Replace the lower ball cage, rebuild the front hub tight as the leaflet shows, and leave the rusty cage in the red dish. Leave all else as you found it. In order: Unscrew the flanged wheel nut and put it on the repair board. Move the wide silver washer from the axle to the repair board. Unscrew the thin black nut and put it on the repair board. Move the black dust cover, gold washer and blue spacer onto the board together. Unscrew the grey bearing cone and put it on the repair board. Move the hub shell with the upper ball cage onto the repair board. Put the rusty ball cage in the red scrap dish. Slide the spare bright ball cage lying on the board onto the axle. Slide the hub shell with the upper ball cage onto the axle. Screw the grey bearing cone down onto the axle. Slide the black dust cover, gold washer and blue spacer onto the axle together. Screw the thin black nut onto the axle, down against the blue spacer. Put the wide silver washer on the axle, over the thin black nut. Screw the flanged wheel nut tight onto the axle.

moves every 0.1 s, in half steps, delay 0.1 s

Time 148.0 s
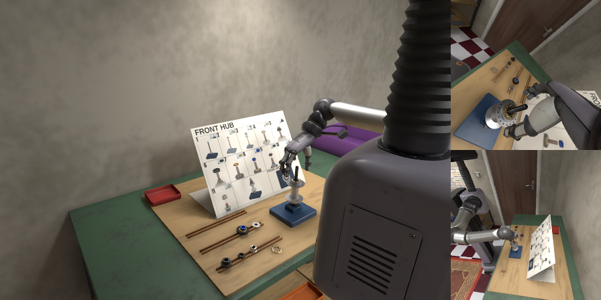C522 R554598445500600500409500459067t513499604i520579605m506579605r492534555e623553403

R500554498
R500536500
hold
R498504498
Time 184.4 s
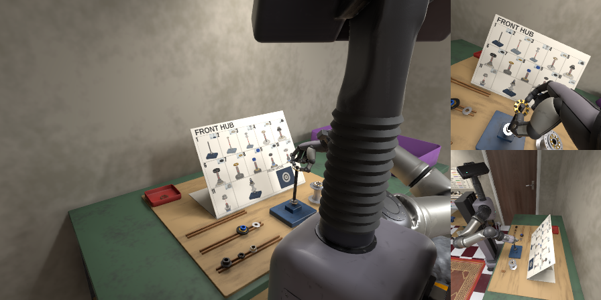C522 R554598445459589481459500591015t514519591i514557592m505537557r491535550e624589377

R498600498
R498594500
R498582500
R498558500
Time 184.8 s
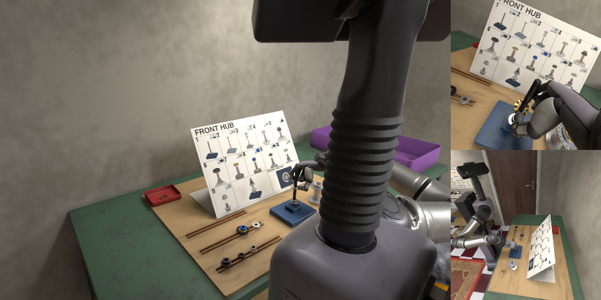C522 R554614445459589481459500591015t514519591i514557592m505537557r491535550e625591373

R498538498
R498522498
R498512498
hold
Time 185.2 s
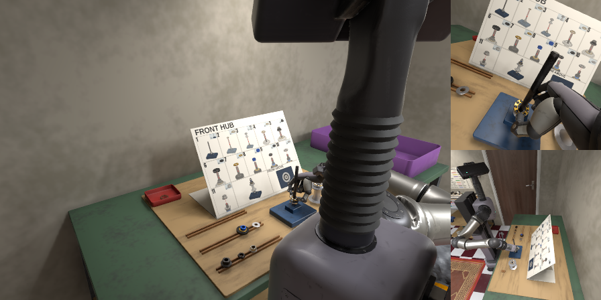C522 R554621445459589481459500591015t514519591i514557592m505537557r491535550e625591372

R498502500
hold
hold
Ri500499500
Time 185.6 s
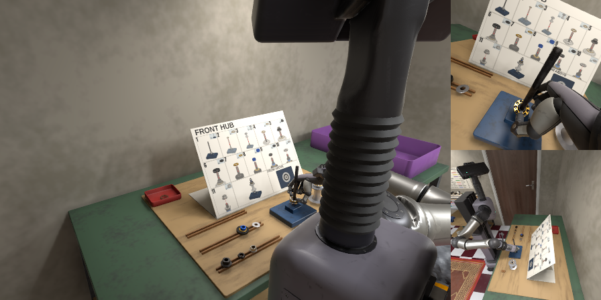C522 R554621445459589481459500591015t514519591i514557592m505537557r491535550e626591372

Rt500501500i500499500
Rt500498500i500502500
R500498500t500497500i500503500
R504490502t499495500i499504500
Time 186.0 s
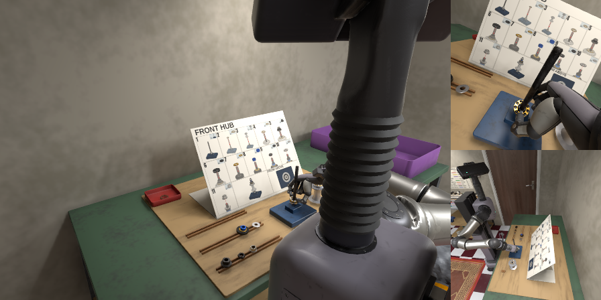C522 R554621445459589481459500591016t514519591i514558592m505537557r491535550e625591372

R508478503t499496500i499506500m500500502r500499502
R514464507m500500503r500499503
R520454507m500500504r500499504e498504504
R523446512
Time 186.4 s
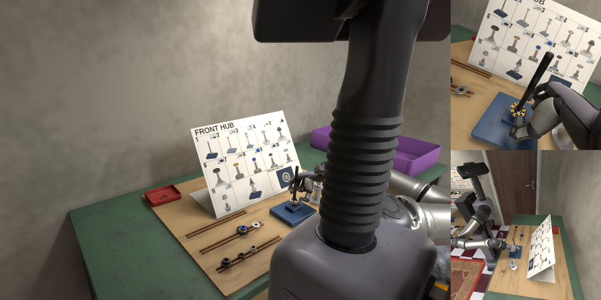C522 R556618446458589481459500591024t513514591i513564592m505537559r491534552e625591372

R521438509m500500502r500500502
R512424505503500492500
R498410500507500484500
R486392493510500477500
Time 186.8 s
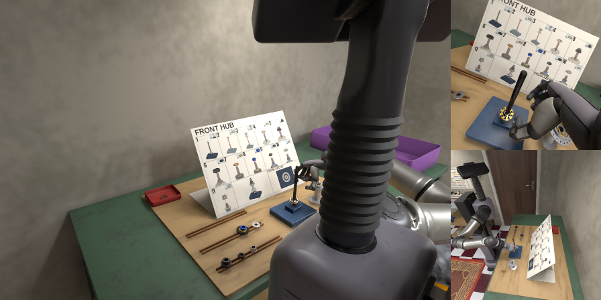C522 R560607447460590482459500591024t513514591i513565592m505537562r491534555e625589374

R483382491512500475500
R481384491512500473500
R479394489514500469500
R471426486519500457500
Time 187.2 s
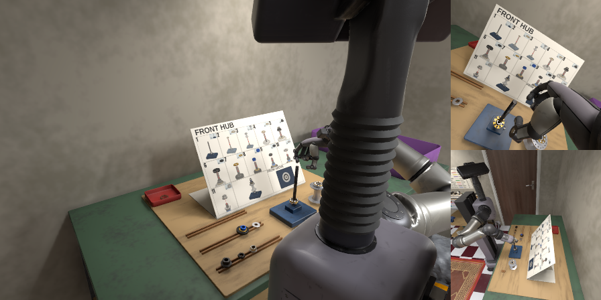C522 R558588446474596488459500591024t513514591i513565592m505537562r491534555e622583384

R467460484523500449500
R473484488519500459500
hold
hold
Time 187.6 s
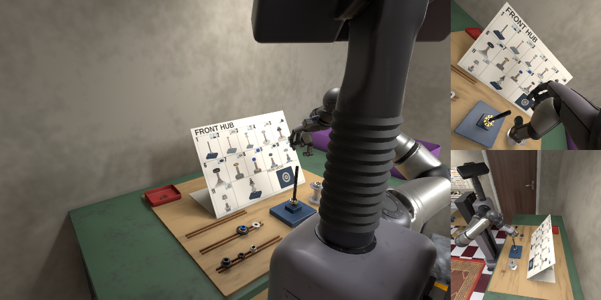C522 R554581445498600499459500591024t513514591i513565592m505537562r491534555e618578391

R500500498
hold
hold
hold
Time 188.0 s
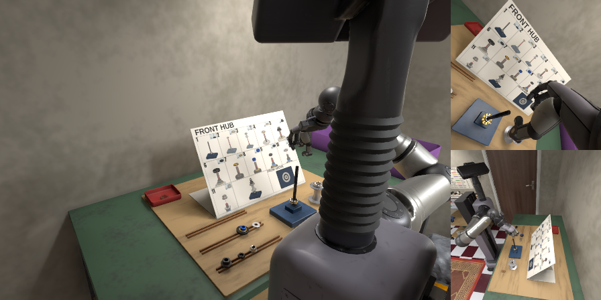C522 R554581444500600500459500591024t513514591i513565592m505537562r491534555e618578391

R498500500e502498496
Re504496494
Re507486490
Re509478485
